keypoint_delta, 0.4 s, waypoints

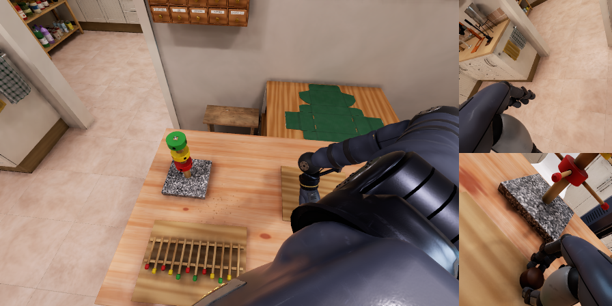R 294 741 267, 0 100 0, 14 0 -99, 24, tips 15 27 124, 24 66 125, 6 67 125, -10 40 61, -21 40 55. L -572 262 67, 0 100 0, 58 0 -81, 96, tips 15 12 123, 21 -106 124, 4 -106 125, -13 -107 122, -28 -104 102. Base. Head -35 53. Camera 768, 0 80 60, 100 0 0

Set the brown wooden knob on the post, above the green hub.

R500491500502500485498499515t501516495i499492498m500492497r500501496l500501497 L500500500 B500500500 E501500
